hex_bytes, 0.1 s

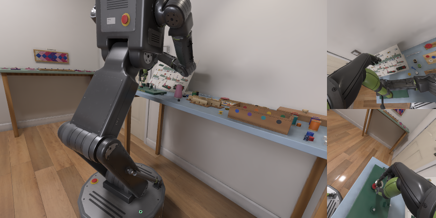R -155 126 1164, -9 99 -10, -72 0 70, 13, tips 15 26 124, 15 64 126, 7 44 67, -10 41 60, -21 40 55. L 48 -254 1044, 0 100 0, -49 0 -87, 96, tips 15 12 123, 21 -106 124, 4 -106 125, -13 -107 122, -28 -104 102. Base. Camera 1005, 3 28 96, 100 -9 0

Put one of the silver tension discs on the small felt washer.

7FB7F6810800800800FFF800800800800800800800800800800800800800800800800800800800800800000800800800800800800800800800800800800800800800800800800
